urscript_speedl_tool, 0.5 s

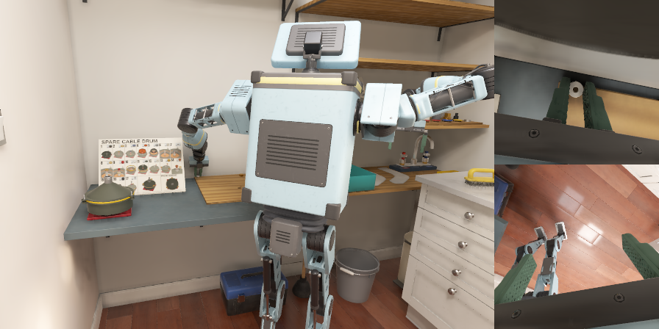R 676 242 1273, 0 100 0, 90 0 -43, 110. L -282 531 1775, -12 92 37, 96 1 29, 18. Base. Camera 1359, 1 25 97, 100 -3 0

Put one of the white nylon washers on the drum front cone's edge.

speedl(in_tool([0.000, 0.000, 0.000, 0.00, 0.00, 0.00]), a=5) # right
rq_move(0) # right
speedl(in_tool([-0.072, 0.010, -0.032, 0.00, 0.00, 0.00]), a=5) # left
rq_move(218) # left
set_base([0.000, 0.000, 0.000])
